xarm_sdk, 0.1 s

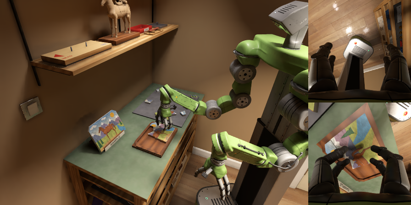R 482 -299 885, 4 2 -100, -40 92 0, 54, tips 19 -35 146, 18 35 147, -18 35 146, -18 -34 146. L 357 181 908, 0 0 -100, 49 -87 0, 126, tips 18 74 147, 18 -74 147, -18 -74 147, -18 74 147. Base. Camera 714 683 1680, -14 -84 -52, -99 16 1
right.set_servo_cartesian([481.7, -299.0, 884.5, -179.9, 2.8, -156.5])
right.set_gripper_position(363)
right.move_thumb(18.7, -35.1, 146.3)
right.move_index(18.4, 34.7, 146.8)
right.move_middle(-18.4, 34.7, 146.4)
right.move_ring(-18.4, -34.4, 146.3)
left.set_servo_cartesian([357.0, 181.0, 908.1, -179.9, -0.2, 29.5])
left.set_gripper_position(850)
left.move_thumb(18.4, 74.0, 146.6)
left.move_index(18.4, -74.1, 146.5)
left.move_middle(-18.4, -74.1, 146.5)
left.move_ring(-18.4, 74.1, 146.5)
base.move(0.0, 0.0, 0.0)

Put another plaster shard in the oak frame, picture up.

right.set_servo_cartesian([455.8, -349.2, 883.2, -180.0, 2.7, -138.2])
right.set_gripper_position(365)
right.move_index(18.4, 35.0, 147.1)
right.move_middle(-18.4, 34.4, 146.5)
right.move_ring(-18.4, -34.7, 146.3)
left.set_servo_cartesian([356.7, 181.0, 908.2, -179.9, -0.2, 29.5])
base.move(-0.1, -0.1, 0.0)
